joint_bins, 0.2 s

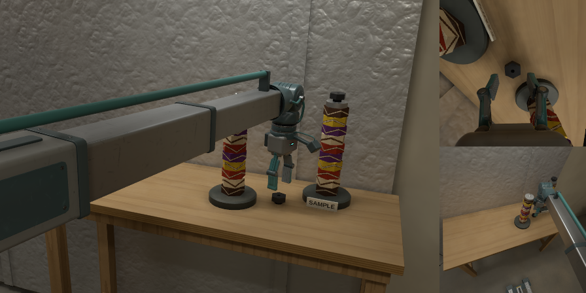R joints 12 88 267 268 0 -89 -82, 1022 -212 62, 0 0 -100, -94 35 0, 55. Torso joints 567. Camera -42 -410 506, 90 31 -31, 34 -94 3

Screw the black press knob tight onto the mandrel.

128 125 128 128 128 130 128 147 128
